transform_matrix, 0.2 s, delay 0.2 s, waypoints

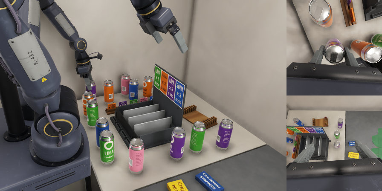R 408 -235 1293, 61 -2 -79, -3 -100 0, 110. L 361 312 947, 18 -11 -98, -52 -86 0, 52. Base. Camera -62 -770 1467, 52 73 -45, 83 -56 4
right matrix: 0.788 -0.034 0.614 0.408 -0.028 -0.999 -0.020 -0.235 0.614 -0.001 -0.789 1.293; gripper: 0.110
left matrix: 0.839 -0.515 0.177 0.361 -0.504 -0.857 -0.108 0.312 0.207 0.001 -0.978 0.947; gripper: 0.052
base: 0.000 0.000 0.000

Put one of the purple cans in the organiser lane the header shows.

right matrix: 0.796 -0.030 0.605 0.407 -0.023 -1.000 -0.019 -0.236 0.605 0.001 -0.796 1.293
left matrix: 0.843 -0.509 0.173 0.374 -0.499 -0.861 -0.102 0.286 0.201 0.000 -0.980 0.985; gripper: 0.046
base: 0.000 0.000 0.001
